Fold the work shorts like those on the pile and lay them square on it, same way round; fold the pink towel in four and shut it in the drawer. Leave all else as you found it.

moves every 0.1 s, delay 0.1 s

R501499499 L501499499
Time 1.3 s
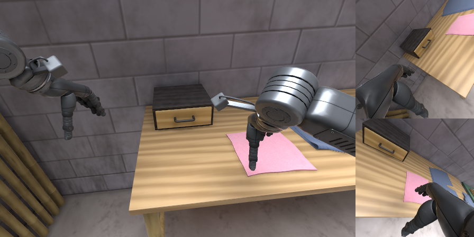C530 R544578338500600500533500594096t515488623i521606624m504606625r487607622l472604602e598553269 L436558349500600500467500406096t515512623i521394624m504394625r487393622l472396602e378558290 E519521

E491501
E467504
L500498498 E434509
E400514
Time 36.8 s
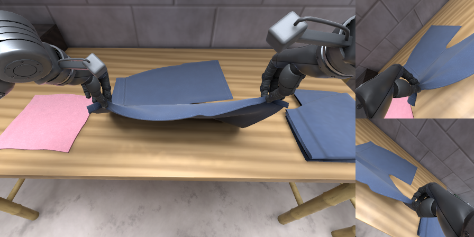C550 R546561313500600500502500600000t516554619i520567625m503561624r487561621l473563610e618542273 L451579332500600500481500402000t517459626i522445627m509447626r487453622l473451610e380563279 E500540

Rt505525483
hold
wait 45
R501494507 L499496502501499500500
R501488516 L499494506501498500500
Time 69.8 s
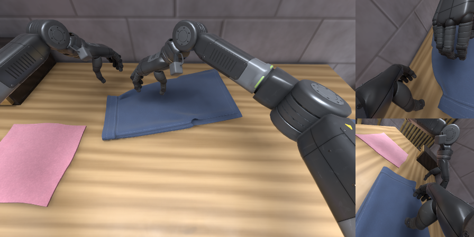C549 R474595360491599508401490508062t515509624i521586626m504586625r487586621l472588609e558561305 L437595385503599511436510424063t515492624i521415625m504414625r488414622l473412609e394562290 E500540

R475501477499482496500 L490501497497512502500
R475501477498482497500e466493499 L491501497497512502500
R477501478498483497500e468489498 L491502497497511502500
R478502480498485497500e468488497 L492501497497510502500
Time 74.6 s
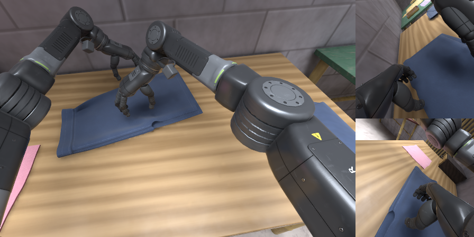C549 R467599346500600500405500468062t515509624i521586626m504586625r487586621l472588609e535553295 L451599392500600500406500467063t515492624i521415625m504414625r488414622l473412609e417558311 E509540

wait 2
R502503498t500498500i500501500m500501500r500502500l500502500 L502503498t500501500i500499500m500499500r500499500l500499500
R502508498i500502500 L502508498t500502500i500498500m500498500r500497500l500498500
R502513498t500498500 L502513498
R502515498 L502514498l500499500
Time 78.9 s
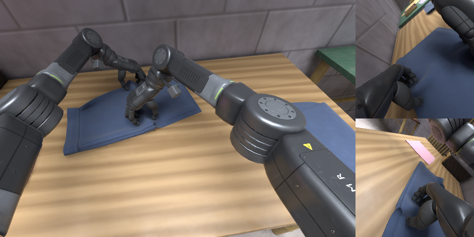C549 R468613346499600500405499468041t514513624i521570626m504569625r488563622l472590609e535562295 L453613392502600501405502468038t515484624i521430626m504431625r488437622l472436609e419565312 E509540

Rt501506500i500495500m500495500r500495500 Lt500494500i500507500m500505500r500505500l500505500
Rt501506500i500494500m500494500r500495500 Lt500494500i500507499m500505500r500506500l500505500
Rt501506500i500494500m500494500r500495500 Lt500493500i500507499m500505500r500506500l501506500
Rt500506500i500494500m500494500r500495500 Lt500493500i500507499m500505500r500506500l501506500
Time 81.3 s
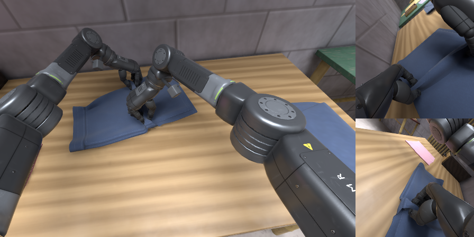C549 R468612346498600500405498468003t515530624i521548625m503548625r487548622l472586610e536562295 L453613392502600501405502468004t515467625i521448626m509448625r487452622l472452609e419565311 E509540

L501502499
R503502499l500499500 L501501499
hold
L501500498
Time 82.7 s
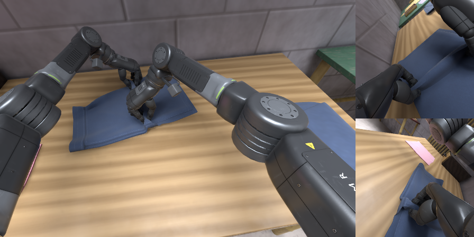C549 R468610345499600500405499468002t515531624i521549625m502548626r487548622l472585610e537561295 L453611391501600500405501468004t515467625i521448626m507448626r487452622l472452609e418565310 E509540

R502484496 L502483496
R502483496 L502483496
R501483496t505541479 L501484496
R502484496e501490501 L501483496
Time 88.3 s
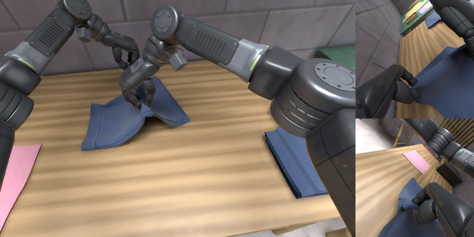C549 R471587337499600500404499471002t515531624i521549625m504548626r487548622l472585610e553546297 L457587383501600500405501470004t516466624i521448626m506448626r487452622l472452609e408557308 E509540

R508487484 L510487485500502500500
R507487484500502501500 L510487485500502500500
R506487484500502501500 L510487485500502500500
R507488485499502500500 L509487486500502500500
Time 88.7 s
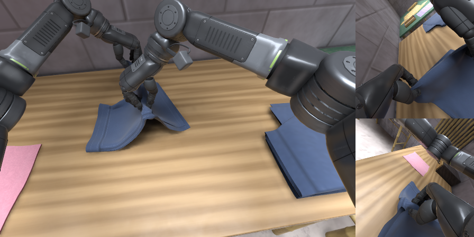C549 R474582331498600500404498473002t515531624i521549625m504548626r487548622l472585610e560544296 L461582378501600501404501473003t516466624i521448626m506448626r487452622l472452609e406556306 E509540

R507488486499502500500 L509488487500502500500
R506488486 L509488487
R506489487500502500500 L508489488500501500500
R505491488 L508490489500502500500
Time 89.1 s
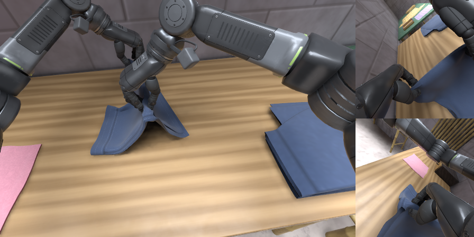C549 R476578326498600499403498475002t515531624i521549625m504548626r487548622l472585610e565542295 L464578373501600501403501475003t516466624i521448626m506448626r487452622l472452609e404555306 E509540

R505492490e506492498 L507491491
R504493492500501500500 L506492492t505456476
R503495495
hold
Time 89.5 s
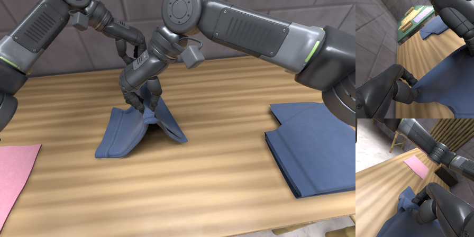C549 R477575323498600500403498477002t515531624i521549625m504548626r487548622l472585610e568539294 L466575370501600501403501477003t516466624i521448626m506448626r487452622l472452609e404555306 E509540

R501498498
hold
L501498498
hold
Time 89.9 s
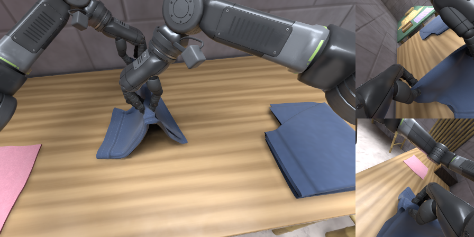C549 R477575322498600499403498477002t515531624i521549625m504548626r487548622l472585610e568539294 L466575370501600500403501477003t516466624i521447626m506448626r487452622l472452609e404555306 E509540

hold
R500496498e497504501 L501496499
R500491498e495509501 L501490498e505498500
R500484498501500500500e493509499 L501482498501500500500e509494500
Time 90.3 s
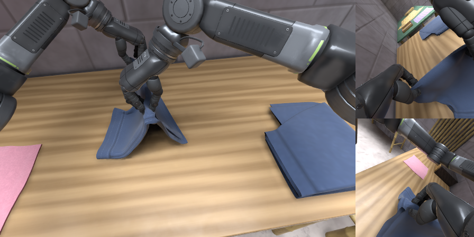C549 R477575322499600499403498477002t515531624i521549625m504548626r487548622l472585610e568541295 L466575370501600500403501477003t516466624i521448626m506448626r487452622l472452609e404555306 E509540

R501477498e491503496 L501476497e512489499
R501473497e489496495 L501472497e513483498
R501471498e488492494 L501470498e514480499
R501474499e489490494 L501473499e513479499
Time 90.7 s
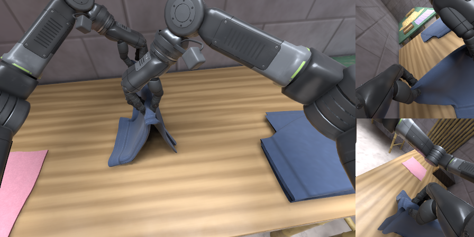C547 R478575327498600500403498477002t515531624i521549625m504548626r487548622l472585610e565549298 L467574374502600501403502477003t516466624i521447626m506448626r487452622l472452609e410558310 E509540

R501475500e490487494 L501475500e511479498
R501478499e491486494 L501478500e509480498
R501479498e492486495 L501479499e509480498
R501479498e492486495 L501479498e508480497
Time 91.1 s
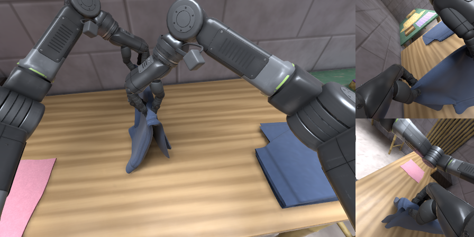C545 R479576332498600500403499477002t515531624i521549625m504548626r487548622l472585610e563554300 L468575379502600501403502477003t516466624i521447626m506448626r487452622l472452609e414560314 E509540

R501477499e491484495 L501477499e509479498
R501478499e492484495 L501478499e509479498
R501478499e492484495 L501478499e508478498
R501478499e492484495 L501478499e508478498
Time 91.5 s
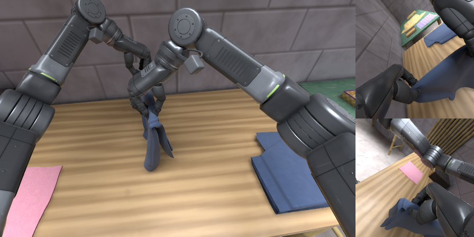C543 R480577336498600500403498477002t515531624i521549625m504548626r487548622l472585610e561558302 L469577383502600501403502477003t516466624i521448626m506448626r487452622l472452609e418561317 E509540

R501477498e491483496 L501476499e509477499
R501476499e491483496 L501477499e509478499
R501476499e490484496 L501476499e510477499
R501480499e491487496 L501480499e509480499
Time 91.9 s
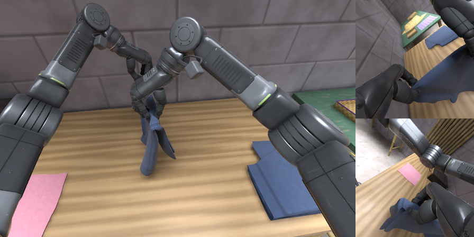C542 R480578340498600500403498477002t515531624i521549625m504548626r487548622l472585610e558562304 L469578387502600501403502477003t516466624i521448626m506448626r487452622l472452609e421563319 E509540

R501485499500500500500e492491497 L501486499e508485499
Re493498498 Le507493500
L501498498499500500500
hold
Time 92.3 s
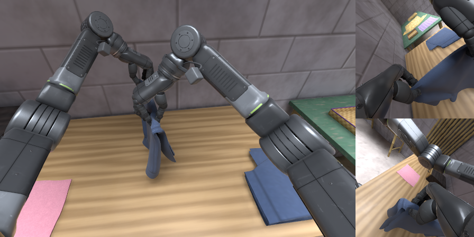C541 R481581341498600500403498477002t515531624i521549625m504548626r487548622l472585610e556568304 L470581388502600501403502477003t516466624i521448626m506448626r487452622l472452609e423567320 E509540

R501496498500500500500
L501496498
hold
hold
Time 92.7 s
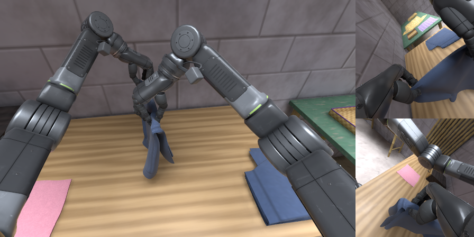C541 R481581341498600500403498477002t515531624i521549625m504548626r487548622l472585610e556567304 L470581388502600500403502477003t516466624i521448626m506448626r487452622l472452609e423566320 E509540

hold
hold
hold
hold
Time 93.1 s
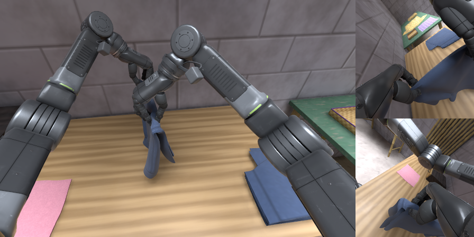C541 R481581341498600500403498477002t515531624i521549625m504548626r487548622l472585610e556567304 L470581388502600500403502477003t516466624i521448626m506448626r487452622l472452609e423566320 E509540

hold
hold
hold
hold
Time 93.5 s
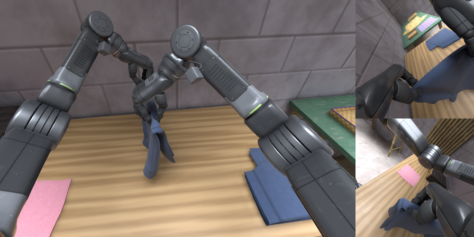C541 R481581341498600500403498477002t515531624i521549625m504548626r487548622l472585610e556567304 L470581388502600500403502477003t516466624i521448626m506448626r487452622l472452609e423566320 E509540

hold
hold
hold
hold
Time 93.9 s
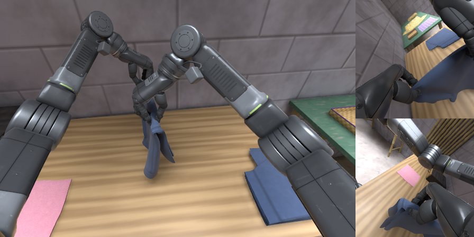C541 R481581341498600500403498477002t515531624i521549625m504548626r487548622l472585610e556567304 L470581388502600500403502477003t516466624i521448626m506448626r487452622l472452609e423566320 E509540

hold
hold
hold
hold
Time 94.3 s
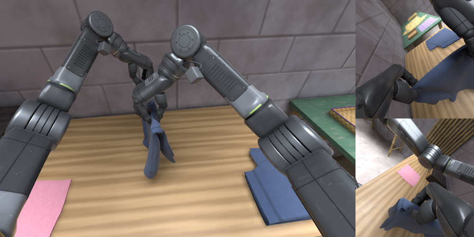C541 R481581341498600500403498477002t515531624i521549625m504548626r487548622l472585610e556567304 L470581388502600500403502477003t516466624i521448626m506448626r487452622l472452609e423566320 E509540

hold
hold
hold
hold
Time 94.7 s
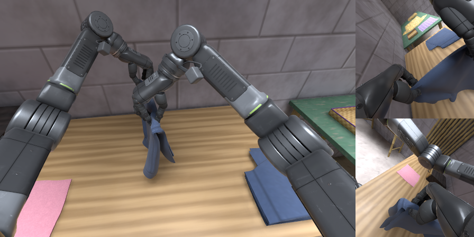C541 R481581341498600500403498477002t515531624i521549625m504548626r487548622l472585610e556567304 L470581388502600500403502477003t516466624i521448626m506448626r487452622l472452609e423566320 E509540

hold
hold
hold
hold
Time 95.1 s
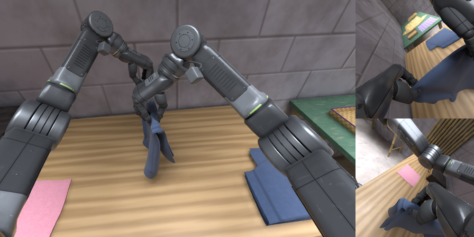C541 R481581341498600500403498477002t515531624i521549625m504548626r487548622l472585610e556567304 L470581388502600500403502477003t516466624i521448626m506448626r487452622l472452609e423566320 E509540

hold
hold
hold
hold
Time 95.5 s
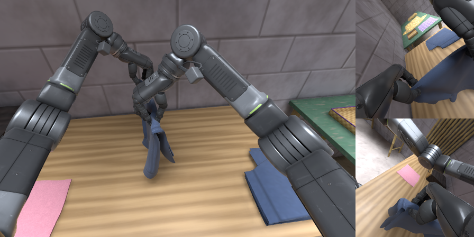C541 R481581341498600500403498477002t515531624i521549625m504548626r487548622l472585610e556567304 L470581388502600500403502477003t516466624i521448626m506448626r487452622l472452609e423566320 E509540

hold
hold
hold
hold
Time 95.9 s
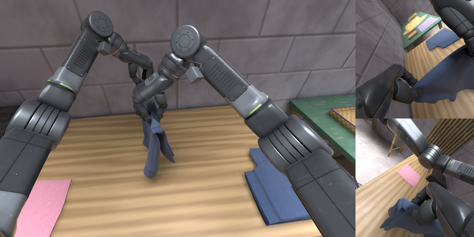C541 R481581341498600500403498477002t515531624i521549625m504548626r487548622l472585610e556567304 L470581388502600500403502477003t516466624i521447626m506448626r487452622l472452609e423566320 E509540

hold
hold
hold
hold
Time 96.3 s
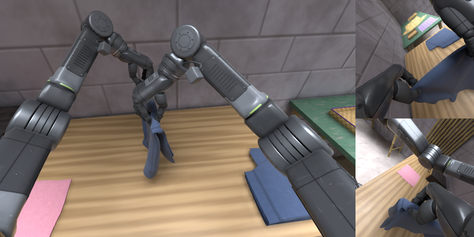C541 R481581341498600500403498477002t515531624i521549625m504548626r487548622l472585610e556567304 L470581388502600500403502477003t516466624i521447626m506448626r487452622l472452609e423566320 E509540

hold
hold
hold
hold
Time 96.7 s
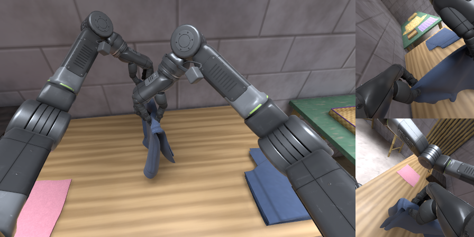C541 R481581341498600500403498477002t515531624i521549625m504548626r487548622l472585610e556567304 L470581388502600500403502477003t516466624i521447626m506448626r487452622l472452609e423566320 E509540

hold
hold
hold
hold
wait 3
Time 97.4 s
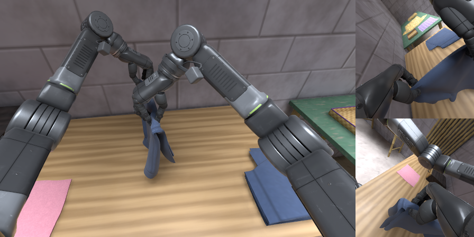C541 R481581341498600500403498477002t515531624i521549625m504548626r487548622l472585610e556567304 L470581388502600500403502477003t516466624i521447626m506448626r487452622l472452609e423566320 E509540

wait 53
R498499497500501501500 L499498497500501501500
R494499495500502502500e501499500 L496498496500502502500
R491498493500502503500e502498500 L494498494500502503500
R490497492500502503500e502498500 L494498493500502504500
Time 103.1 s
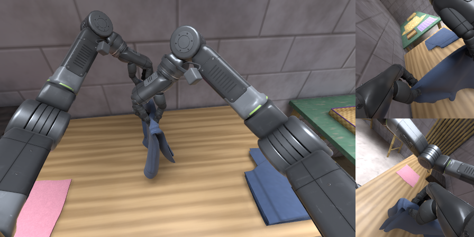C541 R479581340497600500402497479002t515531624i521549625m504548626r487548622l472585610e556567304 L468581388500600500402500479003t516466624i521447626m506448626r487452622l472452609e423566320 E509540

R489499492500503503500e503498500 L494499492500503504500
R489499492500503504500e505496501 L493498492500503504500
R487498491499503504500e506493500 L492498492500503505500
R486499491499504505500e504494501 L491498492499503505500
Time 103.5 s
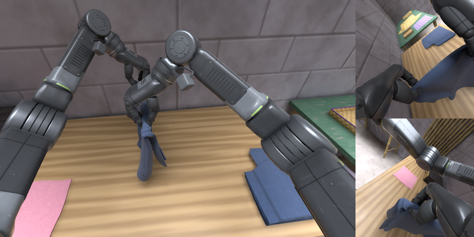C541 R474581338492600500402492482002t515531624i521549625m504548626r487548622l472585610e558565304 L465581385495600500402495482003t516466624i521448626m506448626r487452622l472452609e421566320 E509540

R484498490500504505500e505493500 L491498491499504505500
R485499490500504505500e505495500 L490498490499504506500
R484498489500504505500e504494500 L490498490500504506500
R484498490499504505500e502494500 L490498490500504506500
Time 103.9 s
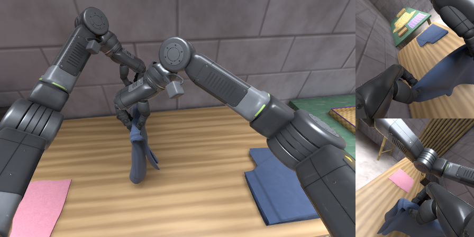C541 R467581334486599499402486487002t515531624i521549625m504548626r487548622l472585610e560563304 L461581382487599500402487487003t516466625i521448626m506448626r487452622l472452609e419565319 E509540

R483498489499504506500e503492500 L490498490499504506500
R483499489499504506500e500491501 L490498490499504506500
R484499489500504505500e500494500 L490498491499504505500e493495498
R484498490500504505500e498495500 L491499491500504505500e491496497
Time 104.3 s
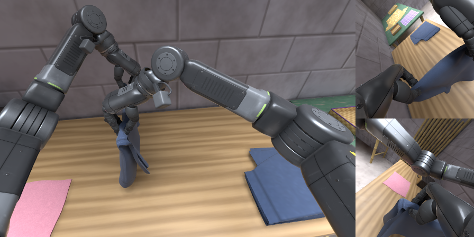C541 R459581331479598499403479493002t515531623i521549625m504548626r487548622l472585610e561560305 L456581379479598500402479493003t516466625i521448626m506448626r487452622l472452609e416564318 E509540

R484499490500504505500e498493500 L491498491500503505500e490494497
R485498490499503505500e498493500 L491498490499503505500e492495497
R487499491499503505500e498493500 L491498491499503505500e492494497
R488499491500503504500e498491500 L493499492499503505500e493494497
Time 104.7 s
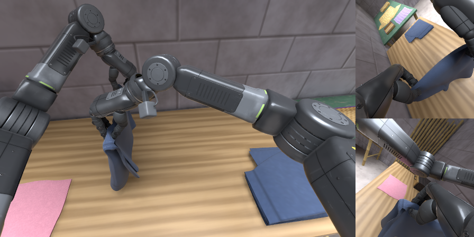C541 R452581328473596500404473498002t514531623i521549625m504548626r487548622l472585610e561557305 L451581376473596500404473498003t517466625i521448626m506448626r487452622l472452609e413562317 E509540

R489499492500503504500e498490500 L494499493500503505500e493494497
R489498492500503504500e497491500 L494498493500503504500e493494497
R491498493500502503500e497492500 L494498494500502503500e494494498
R492498494500502502500e497493500 L495498495500502503500e496494499
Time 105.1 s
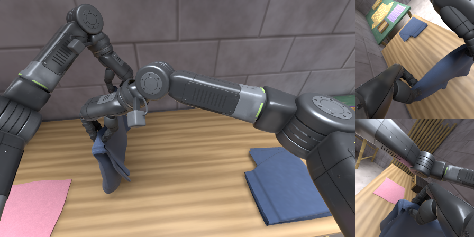C541 R447581325468595501405468502002t514532623i521549625m504549626r487548622l472585610e560553305 L448581374467594502406467502003t517466625i521448626m506448626r487452622l472452609e409560316 E509540

R496498496500501502500e497494500 L498498496
Re499499500
hold
hold
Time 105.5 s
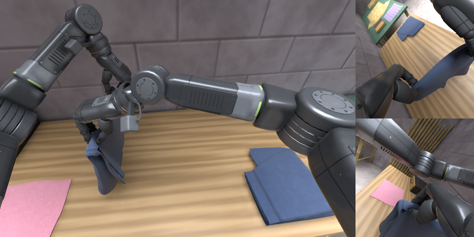C541 R445581324466594501406466503002t514532623i521549625m504549626r487548622l472585610e560552305 L447581373466594502406465503003t517466625i521448626m506448626r487452622l472452609e409560316 E509540

hold
hold
hold
hold
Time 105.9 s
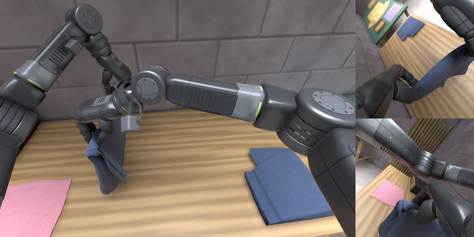C541 R445581324466594501406466503002t514532623i521549625m504549626r487548622l472585610e560552305 L447581373466594502406466503003t517466625i521448626m506448626r487452622l472452609e409559315 E509540

hold
B500495500
B500487501
R503498498 B501478503
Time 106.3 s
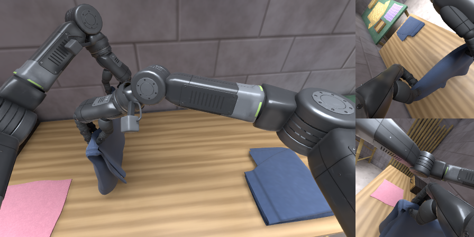C541 R446581324466594501406466503002t514532623i521549625m504549626r487548622l472585610e562552304 L447581373466594502406466503003t517466625i521448626m506448626r487452622l472452609e411560315 E509540

B501470504
B501461504
B501454504
B502447505
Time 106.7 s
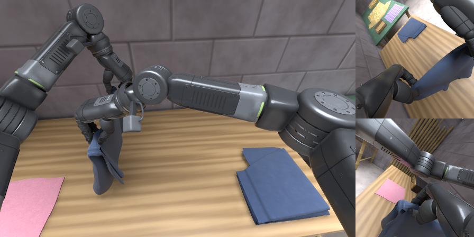C541 R446581324466594501406466503002t514532623i521549625m504549626r487548622l472585610e564552304 L448581373466594502406466503003t517466625i521448626m506448626r487452622l472452609e412559315 E509540

B502442506
B503437507
B503433508
B503429508
